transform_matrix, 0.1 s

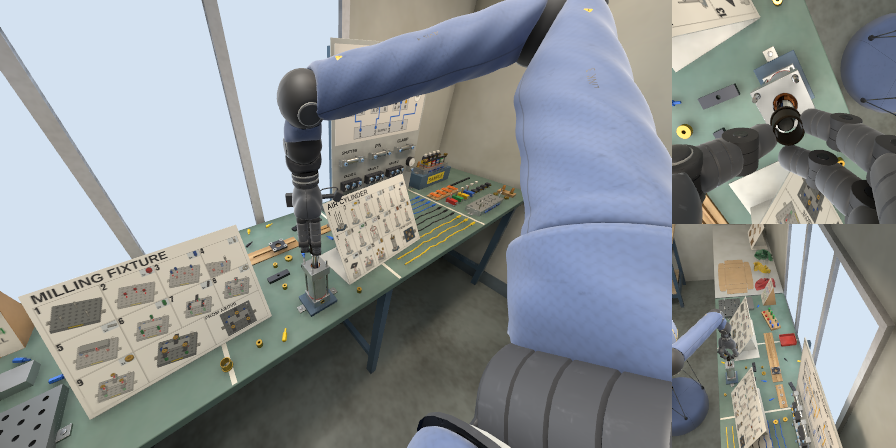R 585 -211 242, 0 0 -100, -92 39 0, 8, tips 0 -17 175, 15 22 179, -15 7 174. Base. Camera 134 -48 633, 73 -39 -57, -47 -88 0
matrix: -0.386 -0.922 0.001 0.585 -0.922 0.386 -0.003 -0.211 0.002 -0.002 -1.000 0.242; gripper: 0.008; thumb: 0.000 -0.017 0.175; index: 0.015 0.022 0.179; middle: -0.015 0.007 0.174
base: 0.000 0.000 0.000

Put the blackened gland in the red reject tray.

matrix: -0.386 -0.922 0.000 0.597 -0.922 0.386 -0.005 -0.207 0.004 -0.001 -1.000 0.266; gripper: 0.000; thumb: 0.000 -0.006 0.171; index: 0.015 0.004 0.173
